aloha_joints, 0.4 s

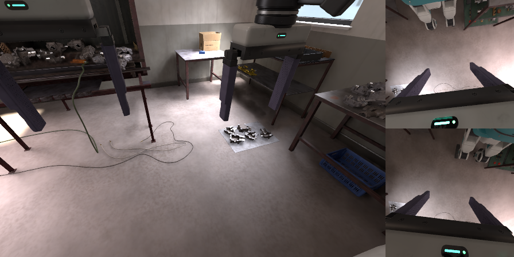R joints -25 136 46 101 -48 91 -140, 399 -264 1172, 0 0 -100, 0 100 0, 128. L joints 135 18 -106 79 -48 98 -122, 433 74 1211, 0 0 -100, 0 100 0, 128. Torso joints 381. Base. Head -20 38. Camera 150 -30 1362, 74 -27 -62, -34 -94 0
[2.356, 0.312, -1.847, 1.386, -0.844, 1.711, -2.122, 1.00, -0.436, 2.378, 0.794, 1.770, -0.832, 1.589, -2.444, 1.00, 0.381, 0.000, 0.000, 0.000, -0.346, 0.671]

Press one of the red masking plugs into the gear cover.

[2.357, 0.318, -1.847, 1.392, -0.845, 1.710, -2.122, 1.00, -0.437, 2.381, 0.795, 1.769, -0.831, 1.587, -2.443, 1.00, 0.381, 0.000, 0.000, 0.114, -0.346, 0.672]
